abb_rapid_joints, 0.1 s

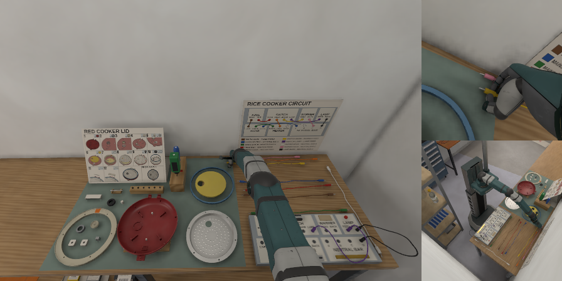R joints -9 89 37 15 19, 819 152 -5, 3 21 -98, 99 -10 0, 2, tips 18 33 106, 19 57 108, 7 43 73. Torso joints 724. Base. Camera 23 182 883, 74 8 -66, 10 -99 0
MoveAbsJ [-9.4,89.3,36.8,15.1,19.4], vmax, fine, tool0;
g_MoveTo 2.3;
Set_thumb [17.7,32.6,105.9];
Set_index [18.6,56.6,107.8];
Set_middle [6.7,43.2,73.2];
Set_torso [723.6];
Set_base [0.0,0.0,0.0];

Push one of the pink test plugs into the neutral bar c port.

MoveAbsJ [-9.2,88.3,38.7,14.2,20.0], vmax, fine, tool0;
g_MoveTo 0.1;
Set_thumb [17.7,34.7,105.2];
Set_index [18.6,53.6,107.0];
Set_middle [6.7,43.2,70.2];
Set_base [-0.1,0.0,0.0];
